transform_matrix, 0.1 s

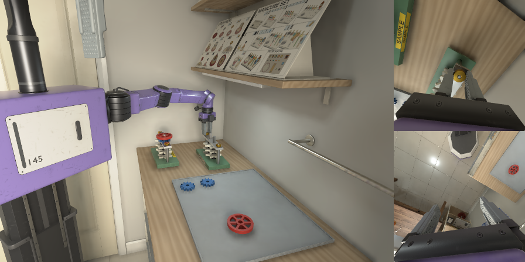R 508 -166 581, 0 0 -100, 0 100 0, 94. L 87 861 139, 0 0 -100, 38 92 0, 29. Base. Camera 764 -285 572, -52 80 -30, 84 55 1
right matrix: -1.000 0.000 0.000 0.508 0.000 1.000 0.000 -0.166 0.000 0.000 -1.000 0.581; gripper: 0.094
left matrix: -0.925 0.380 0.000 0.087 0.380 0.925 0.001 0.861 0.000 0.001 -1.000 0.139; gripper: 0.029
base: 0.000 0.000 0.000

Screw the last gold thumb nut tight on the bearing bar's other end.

right matrix: -1.000 -0.001 0.000 0.508 -0.001 1.000 0.000 -0.166 0.000 0.000 -1.000 0.581
left matrix: -0.883 0.469 0.000 0.088 0.469 0.883 0.001 0.861 0.000 0.001 -1.000 0.139; gripper: 0.000
